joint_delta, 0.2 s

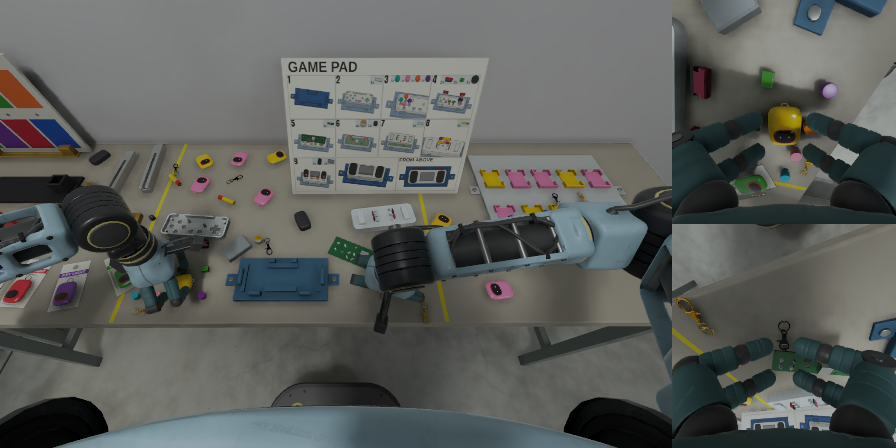R joints 72 38 -99 133 50 -92 24, 342 -98 795, 28 -9 -96, 28 96 0, 17, tips 19 -17 109, 19 16 109, -19 16 109, -19 -16 109. L joints 81 84 -104 130 74 -73 66, 340 308 791, 1 0 -100, -95 -31 -1, 38, tips 19 27 111, 19 -27 112, -19 -27 112, -19 27 112. Torso joints 632. Base. Head 0 56. Camera 123 1 1320, 56 0 -83, 0 -100 0

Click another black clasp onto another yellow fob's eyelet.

R494496474483477524503501t500500500i500500500m500500500r500500500 L481490488485479526505499t500500501i500500500m500500500r500500500 T501 B500500500 E500500
